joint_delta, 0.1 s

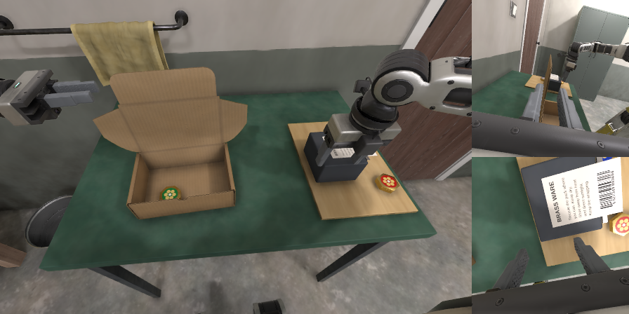R joints 87 70 -96 122 80 -80 57, 383 -281 119, 11 0 -99, -7 -100 -1, 73. L joints 94 53 -122 67 19 81 65, 506 218 256, 1 -100 0, -100 -1 0, 24. Torso joints 395. Base. Head -8 50. Camera 116 -11 484, 64 -9 -76, -14 -99 0

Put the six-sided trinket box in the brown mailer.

R490595507498489522413500 B500500500
